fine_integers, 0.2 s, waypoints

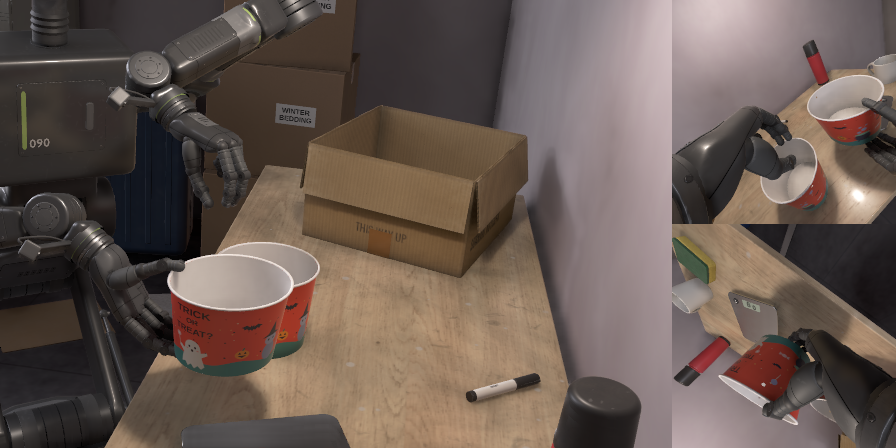R 640 7 959, 73 67 12, 16 0 -99, 96, tips 15 -7 123, 21 116 117, 4 112 121, -13 111 119, -28 109 99. L 508 123 1050, 35 6 -93, -78 -54 -33, 22, tips 15 -28 124, 24 -65 125, 6 -66 126, -10 -41 66, -21 -39 60. Camera 1668 -411 1556, -78 50 -39, 51 86 9
63973,679,95852,-14032,5281,-7598,9600,1500,-723,12325,2113,11643,11725,390,11176,12056,-1299,11121,11918,-2833,10892,9920,50764,12261,104959,-25367,13745,-4157,2245,1510,-2810,12422,2384,-6527,12506,601,-6582,12577,-1010,-4051,6568,-2108,-3942,5957

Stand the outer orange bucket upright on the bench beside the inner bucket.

63999,666,95910,-14018,5275,-7600,9170,1386,272,12492,2135,11243,11904,406,11042,12116,-1294,10551,12104,-2833,10902,9940,53693,10478,104799,-23985,15846,-4082,2220,1519,-2819,12422,2316,-6483,12511,604,-6588,12574,-1012,-4049,6504,-2155,-3950,5901
